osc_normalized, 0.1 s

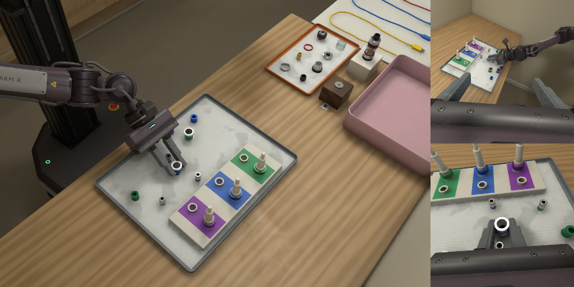R 617 -175 22, 77 -9 -63, -12 -99 0, 23. L 535 185 316, 7 -89 -45, -96 -18 21, 110. Camera 952 -529 790, -32 49 -81, 81 59 4

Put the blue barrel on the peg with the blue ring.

[0.052, 0.007, 0.056, -0.003, 0.004, 0.015, 0.63, 0.000, 0.000, 0.000, 0.000, 0.000, 0.000, -1.00]
